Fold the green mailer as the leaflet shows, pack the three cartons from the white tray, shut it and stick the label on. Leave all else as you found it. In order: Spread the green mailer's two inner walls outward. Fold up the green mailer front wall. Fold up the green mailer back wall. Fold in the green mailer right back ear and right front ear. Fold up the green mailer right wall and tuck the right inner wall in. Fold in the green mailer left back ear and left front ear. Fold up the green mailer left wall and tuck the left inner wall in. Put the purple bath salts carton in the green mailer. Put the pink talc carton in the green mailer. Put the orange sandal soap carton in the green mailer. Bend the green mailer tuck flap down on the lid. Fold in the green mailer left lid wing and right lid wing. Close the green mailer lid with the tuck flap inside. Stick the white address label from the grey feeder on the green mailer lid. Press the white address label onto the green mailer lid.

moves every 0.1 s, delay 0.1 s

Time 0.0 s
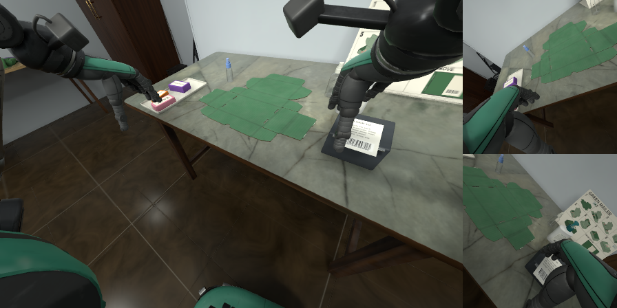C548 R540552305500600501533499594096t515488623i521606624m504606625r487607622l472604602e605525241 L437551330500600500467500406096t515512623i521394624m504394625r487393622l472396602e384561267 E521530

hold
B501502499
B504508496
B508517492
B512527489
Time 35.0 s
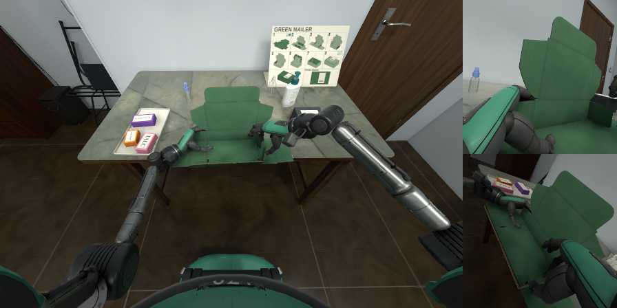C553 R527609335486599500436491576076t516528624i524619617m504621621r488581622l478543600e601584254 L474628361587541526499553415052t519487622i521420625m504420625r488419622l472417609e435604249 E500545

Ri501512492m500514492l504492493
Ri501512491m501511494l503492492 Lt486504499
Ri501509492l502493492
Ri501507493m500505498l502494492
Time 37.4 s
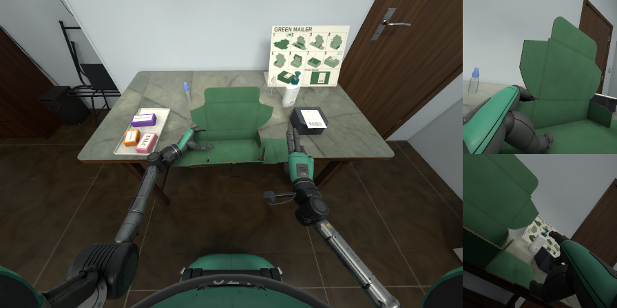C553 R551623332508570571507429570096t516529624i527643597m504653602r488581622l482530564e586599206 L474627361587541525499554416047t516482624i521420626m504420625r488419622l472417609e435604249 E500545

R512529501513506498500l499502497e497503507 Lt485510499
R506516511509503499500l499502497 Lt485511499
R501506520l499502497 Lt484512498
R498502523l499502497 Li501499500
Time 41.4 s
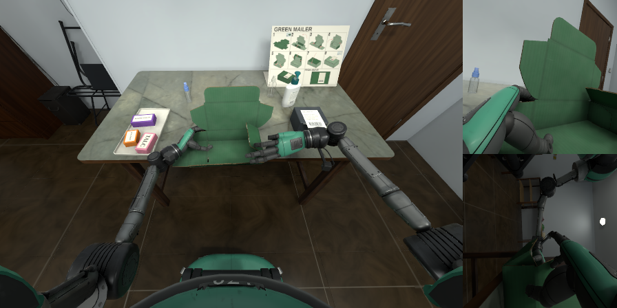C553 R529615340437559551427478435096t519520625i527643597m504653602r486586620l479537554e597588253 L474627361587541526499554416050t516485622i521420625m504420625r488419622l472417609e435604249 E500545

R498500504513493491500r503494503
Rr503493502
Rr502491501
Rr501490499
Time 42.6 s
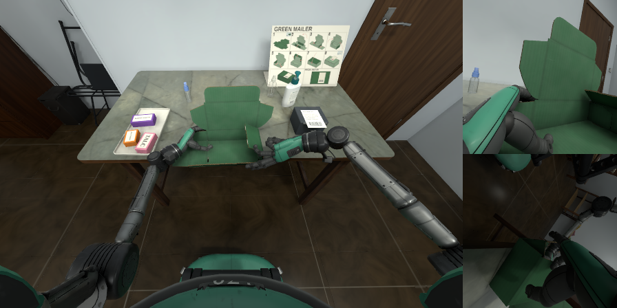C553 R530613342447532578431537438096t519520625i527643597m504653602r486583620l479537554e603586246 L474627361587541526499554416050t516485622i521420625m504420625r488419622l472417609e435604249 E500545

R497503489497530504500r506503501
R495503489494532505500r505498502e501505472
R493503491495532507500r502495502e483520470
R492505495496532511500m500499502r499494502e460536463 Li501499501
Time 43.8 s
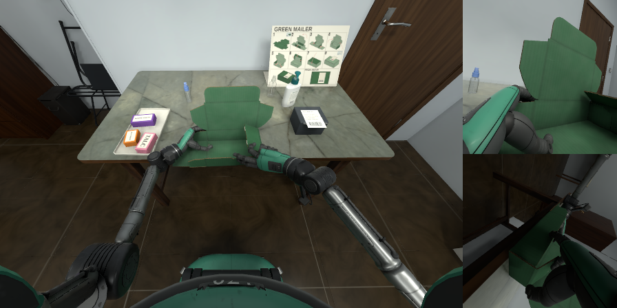C553 R529615337504535594402519497096t519520625i526643597m504653602r485583620l479537554e591599221 L474627361587541526499554416050t516485622i521420625m504420625r488419622l472417609e435604249 E500545

R495508500480504505500i499499502r506501502
R494509500477505506500i500499502r505494502
R495511502476503507500i501499501r502494503
R498513503477500509500i502501499r498492502e493502523
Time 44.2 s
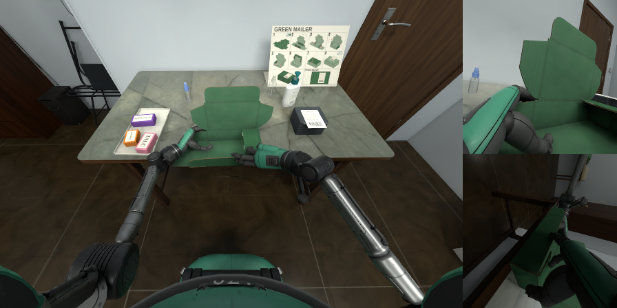C553 R527618336504559581401510498096t519520625i526642599m504653602r491583622l479537554e587601227 L474627361587541526499554416050t516485622i521420625m504420625r488419622l472417609e435604249 E500545

R501513505478497511500i502503497r495491501
R502513506479496512500r495493498
R503513507480494512500i500501499r495499498
R504513507480493512500i499501498r497506498
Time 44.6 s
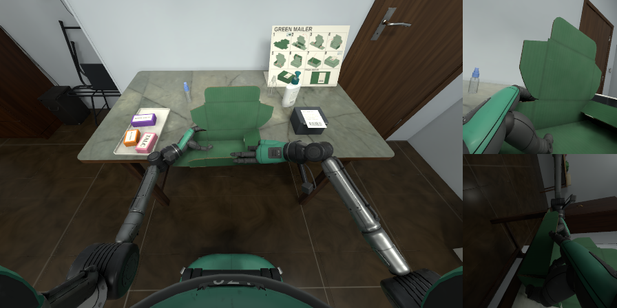C553 R526624337490580559401493492096t519520625i528644596m504653602r486576622l479537554e586601236 L474627361587541526499554416050t516485622i521420625m504420625r488419622l472417609e435604249 E500545

R503511506484494511500r500507498
Rr505508498 Li501501501
R501503502497499501500i500503496r505504499
Ri500504494r506499501
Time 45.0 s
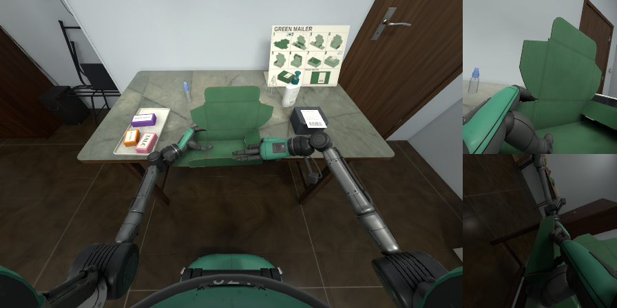C553 R527627338476587543403479488096t519520625i527643597m504653602r486586620l479537554e584600244 L474627361587541526499554416050t516485622i521420626m504420625r488419622l472417609e435604249 E500545

Rr506494503
R500501500500500500500t498508500i500504494m500488511r502499502
R500501500t498515500i500504495r498489501
Rt498515500i500502497m499487511r496489500
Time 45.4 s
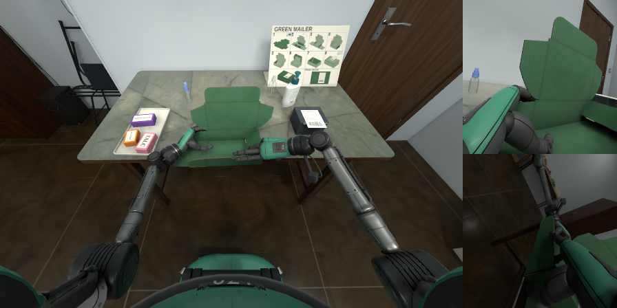C553 R527627338476587542403479488096t518523625i527645595m504647608r491586622l479537554e584600245 L474627361587541526499554416050t516485622i521420626m504420625r488419622l472417609e435604249 E500545

Ri500500499m499486509 Li500500499
Rt501511499i500497504m498486509
Rt503516497i500497504m497486508
Rt504519494m499485506
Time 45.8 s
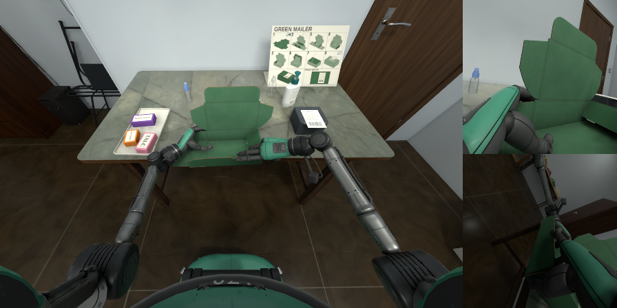C553 R527628338476587542403480487090t517532626i527646594m503629620r487579623l479537554e584600245 L474627361587541526499554416050t516485622i521420625m504420625r488419622l472417609e435604249 E500545

Rt505521492m500485506
Rt505521491m501485505
Rt503518491m501485504
Rt500512494i498499501m501484503
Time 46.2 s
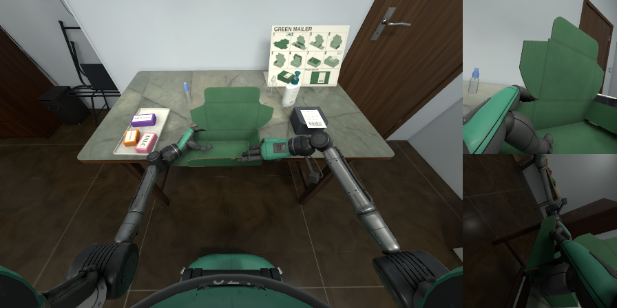C553 R527628338476587542403480487073t522539624i528644596m502610628r487579622l479537554e584599245 L474627361587542525499554416050t516485622i521420625m504420625r488419622l472417609e435604249 E500545

Rt498509497i497499501m500484502
hold
R497499501500501502500 Li500500501
R498499502499501506500
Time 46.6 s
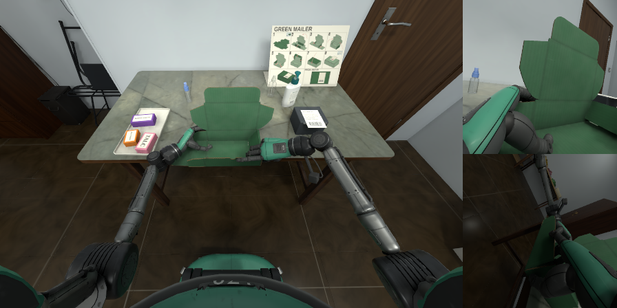C553 R527628337476587542403480487065t522538624i527644596m502593630r487578622l479537554e584599245 L474627361587542525499554416050t516485622i521420625m504420625r488419622l472417609e435604249 E500545

R499499502499501509500
R500499502499500510500
R500499502500500510500
R500498502500501510500
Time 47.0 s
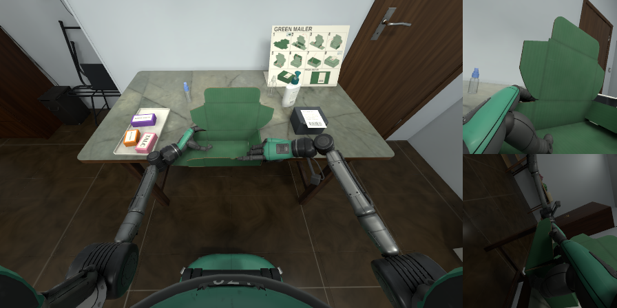C553 R528628337467585541406469487065t522537624i526644597m502592630r487578623l479537554e584600244 L474627361587542525499554416050t516485622i521419626m504420625r488419622l472417609e435604249 E500545

R499499502500501508500t496498501i501500500m501485499
Rt495499500
Rt494502499m501485498 Li501500499
Rt496507497m501485497r500495500
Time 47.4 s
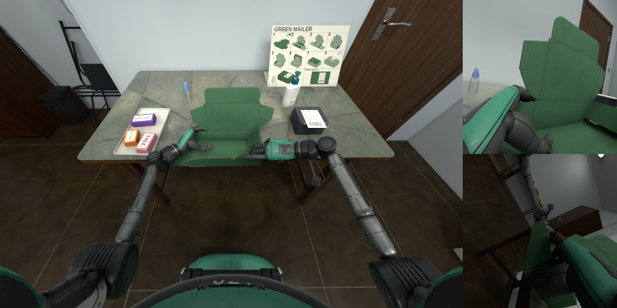C553 R527627338460582542409461487064t519533625i526643597m503581630r487577622l479537554e582601243 L474627361587542525499554416050t516485622i521420626m504420625r488419622l472417609e435604249 E500545

Rt497510497m501485497r499494500
Rt497512496m501485496r499494499 Li501500500
hold
Rt497503500m500497497r501497499
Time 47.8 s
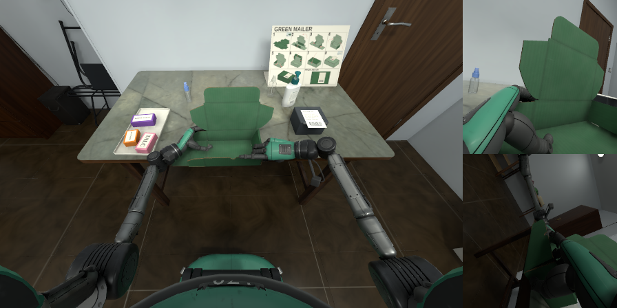C553 R528628338460582542409461488055t517536624i526643597m504569627r486570622l479537554e582601243 L474627361587542526499554416050t516485622i521420625m504420625r488419622l472417609e435604249 E500545

Rt498507498m500490498r501491499
Rt499511496m500486494r501487496
Rt499511496r500487495
Rt499511496m501487493r501487495
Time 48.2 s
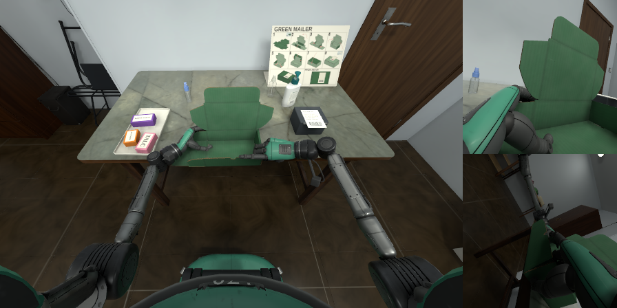C553 R527628338460582542409461488051t516535624i526643597m504561625r487563620l479537554e582601243 L474627361587541526499554416050t516485622i521420625m504420625r488419622l472417609e435604249 E500545

Rt500513496m501487493r501487494
Rt500515495m501487493
Rt500517495m500488493
Rt500519494 Li500500501
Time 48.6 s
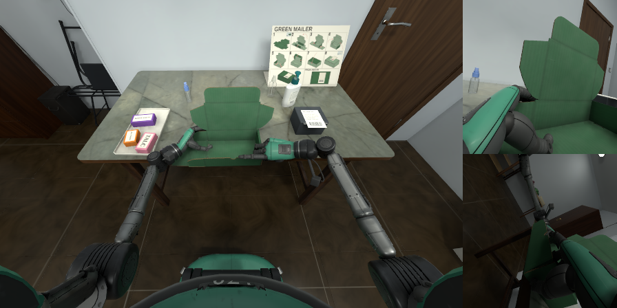C553 R527628338460582542408462487050t516534624i526643597m505557623r485560619l479537554e582601243 L474627361587541526499554416050t516485622i521420625m504420625r488419622l472417609e435604249 E500545

hold
hold
R501499501500501501500t498506499m501490497r503492499 Li500501500
Rt499511496
hold
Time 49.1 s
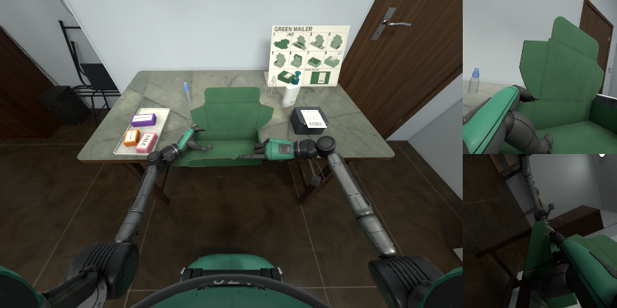C553 R527627338460582541408462487051t516533625i526643597m504556624r486559620l479537554e582601243 L474627361587542526499554416050t516485622i521419626m504420625r488419622l472417609e435604249 E500545

Rt499512496m501488493r502493498
Rt499515495m500487492
Rt499518494r502493498 Li500501499
hold
hold
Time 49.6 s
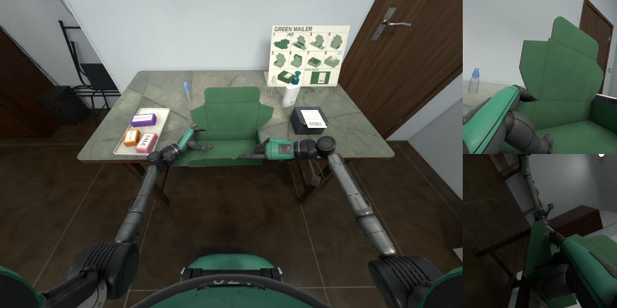C553 R527627338460582542408462488051t515533625i526643597m502555624r489558621l479537554e582601243 L474627361587542526499554416050t516485622i521420625m504420625r488419622l472417609e435604249 E500545

hold
R499500502494494493500
R499501503489488485500
R499502504486489484500t499506499m503491495 Li501499500
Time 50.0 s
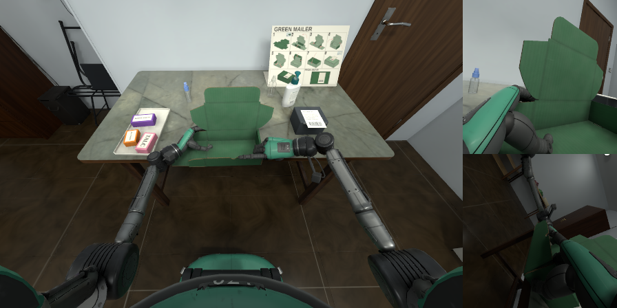C553 R527628338464586535407468484050t515533625i527643597m502554623r489556621l479537554e583600246 L474627361587542526499554416050t516485622i520420625m504420625r488419622l472417609e435604249 E500545

R498504504485493486500t500511497m503488493r501495499 Li501499501
R498506503485497487500t501515495r501495499
R498509503487498488500m501488493r501495499
R498512502489499490500t501517495r501495499
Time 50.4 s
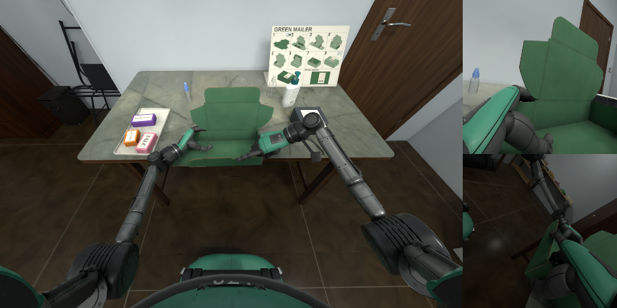C553 R527628339480597514404483479049t515534624i528644596m505553621r490552620l479537554e582594260 L474627361587541526499554416050t516485622i521419626m504420625r488419622l472417609e435604249 E500545

R499515502491499492500t501518494i498499501r501495499l500501501 Li501501500
R499517501494500494500
R500519500495501496500
R500519500496501497500t498506498i498499502m499492497r500495498l499499505
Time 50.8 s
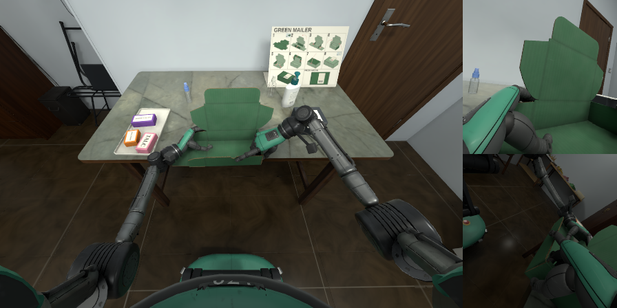C553 R527628340488599508403490478048t516535625i528644596m506553621r491551620l480538552e580591267 L474627362587541526499554416050t515484622i521420626m504420625r488419622l472417609e436604250 E500545

Rt499510497i497498503m499491498r500494498l499499506
Rt499511496l499499506
Rt499514496i498497503m500491497r499494499l500500506
Rt499517495i499499501m500489495r499494498l501500506 Lt490513498
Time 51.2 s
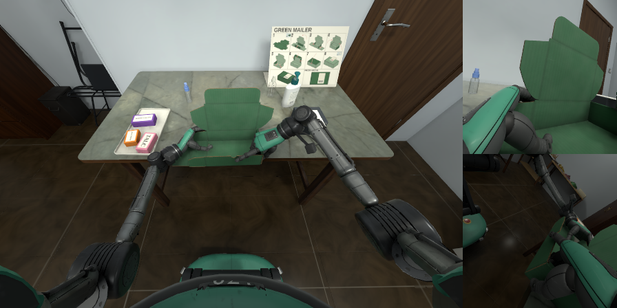C553 R526629340489599509403492478048t516533625i526642599m505551623r492549621l479537553e580591267 L474627362587541526500554416049t515484622i521420626m504420625r488419622l472417609e436604250 E500545

Rt500519494i500501498m500488492r499493498
R501516500t499508498i501501498m500496497r500495498l500500502 Li501501499
R500508499496501500500t500502499i501500500m500499499r500498499l499500500 Lt490512499
R500497498496500501500t500499500i500500501m500500501r500501500 Le496499500
R500487498495499501500t500499500i499500501m500501501l499501501 Li500499500
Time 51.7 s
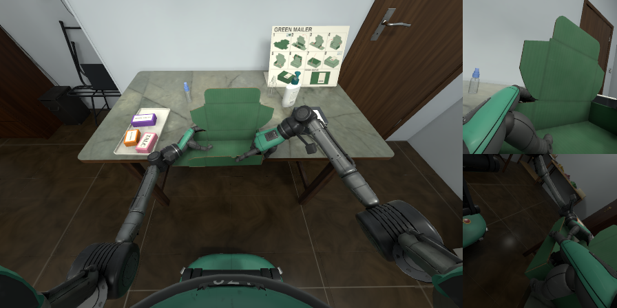C553 R526628339489599509403491479050t516532625i527643597m505552622r492549621l479537554e580591266 L474627361587541526500554416050t516485622i522421625m504420625r488419622l472417609e436604249 E500545

R499477499496500500500t500499500i499501499m500502500r500502500
R498470500497501498500t500498500m500502499r501503500l499501502 Li500498500
R496468503498503497500t500490500i498493508m500508500r500510500l501498517
R487475511498506496500t499478499i497484515m500520502r500521502l500510543 Li500499501
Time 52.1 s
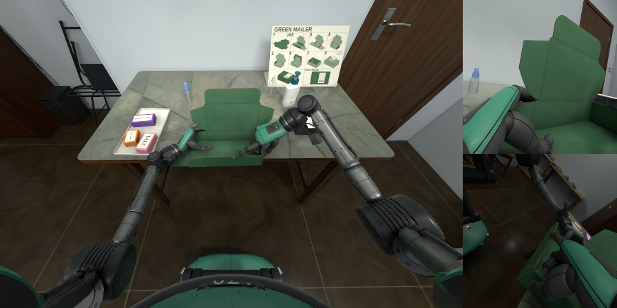C553 R526618338491599504403492479054t516530625i526644597m505555623r492552621l478538556e581589268 L474627361587542526499554416050t516485622i521420625m504420625r488419622l472417609e434604249 E500545

R476484519497510495500t499476499i496473521m500526502r499530501l498528551
R463494528497514495500r498527500l495540537
R458502532497516494500i499483509m499512501l495540513
R471515522498511496500i500492504m499509500r497509499l496525500
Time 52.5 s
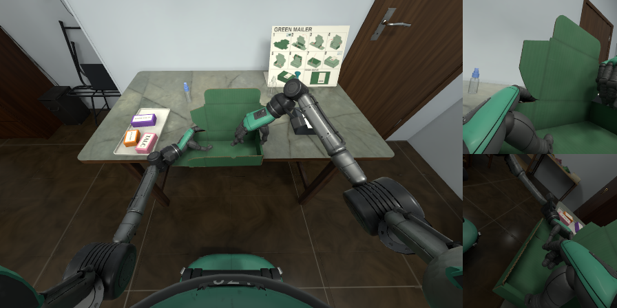C553 R515613346498600501400498496076t515506624i521613621m505581625r490584622l476569611e574585276 L474627361587542526499554416051t516485622i521419626m504420625r488419622l472417609e434604249 E500545

R489525509i500496502l498514498
R500532502i500499500l499507498
R501531501l499506498 L501508499498501501500
R500527500 L498504500487501500500i500501499
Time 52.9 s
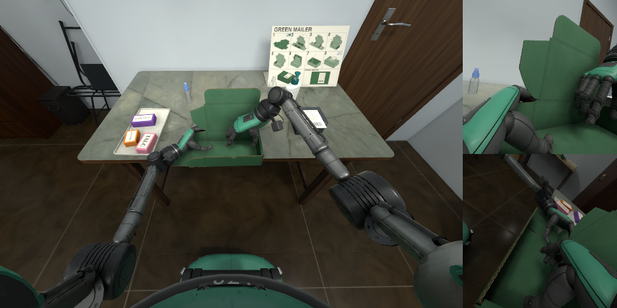C553 R510623350500600499400500502077t515504624i521605625m504589625r488589621l473589609e567584279 L474627361587542526499554416051t516485622i521419626m504420625r488419622l472417609e434604249 E500545

R499522500i500502499 L493500500475500500500
R500517500i500502499 L483497501471500500500
R500512499i500502499 L474496502474500500500t495507499
R501510499i500501500 L468495503477500500500t501501501
